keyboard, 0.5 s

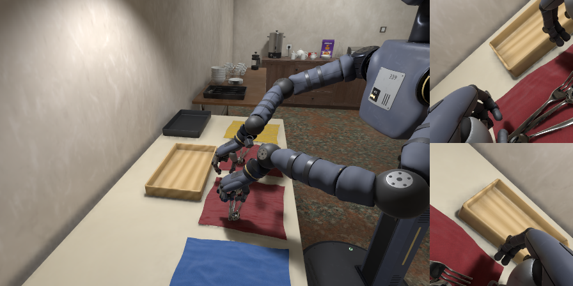R 38 547 860, 0 100 0, -99 0 12, 30, tips 15 24 124, 23 69 125, 7 70 125, -10 41 66, -21 39 59. L 55 544 667, -1 100 0, 97 1 -23, 5, tips 17 -32 106, 18 -62 108, 6 -43 75, -10 -40 66, -22 -39 59. Base. Camera 1409, 0 44 90, 100 1 0

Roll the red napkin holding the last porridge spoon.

L> a2 r2 s2 z8 thumb 1 7 9 index -1 -10 11 middle -1 -1 10
